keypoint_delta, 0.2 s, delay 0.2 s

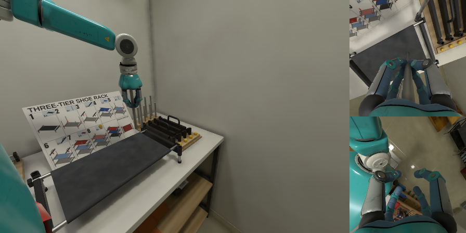R 117 -271 -416, 13 98 -14, -68 -1 -73, 40, tips 0 -27 123, 27 0 123, 0 27 123, -27 0 123. L -172 165 513, -6 99 15, 37 -12 92, 5, tips 0 11 122, 10 0 122, 0 -8 121, -9 0 122. Base. Head 43 23. Camera 438, 0 39 92, 100 0 0

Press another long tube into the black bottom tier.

R500500500504500504497500497i500500500m500500500r500500500 L595513482496499497501498507t501468470i460499456m503533469r535499467 B500500500 E499500
